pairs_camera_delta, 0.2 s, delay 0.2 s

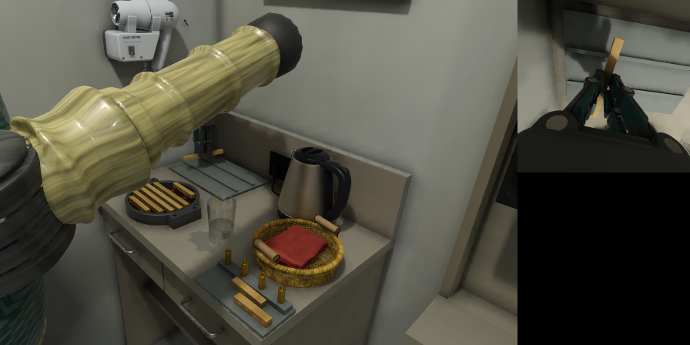R -183 -77 1225, -5 91 42, 58 37 -73, 12. Base. Camera 528, 5 -91 -42

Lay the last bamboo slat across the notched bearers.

position x=+13 y=+36 z=-79 rotation rx=-1.8 ry=+25.8 rz=+12.3 grip=-12 | base forward=+0 left=+0 turn_left=+0.0
